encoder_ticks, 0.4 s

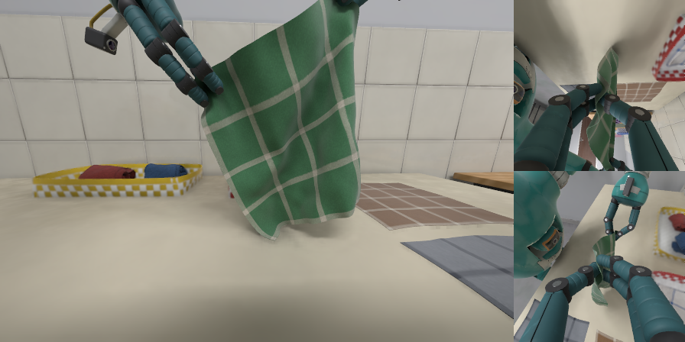R joints 134 88 -83 105 159 -75 24, 413 -117 1089, -28 74 -62, 93 36 0, 0, tips 0 -5 145, 12 4 146, -12 4 146. L joints 141 78 -94 120 -44 55 50, 406 44 988, -11 -57 -81, 98 -18 -1, 0, tips 0 4 146, 12 -4 147, -12 -4 147. Torso joints 360. Base. Head -3 12. Camera 185 -5 935, 98 -5 -21, -5 -100 0
3571,3047,1100,3241,3857,1191,2319,0,0,-5,145,12,4,146,-12,4,146,3650,2931,976,3414,1543,2671,2621,0,0,4,146,12,-4,147,-12,-4,147,360,0,0,2048,2015,2185

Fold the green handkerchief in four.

3537,3137,1098,3341,3868,1303,2337,0,0,7,139,12,-5,142,-12,-5,142,3732,2889,966,3389,1513,2769,2718,0,0,-10,139,12,8,142,-12,7,142,360,0,0,2048,2015,2185
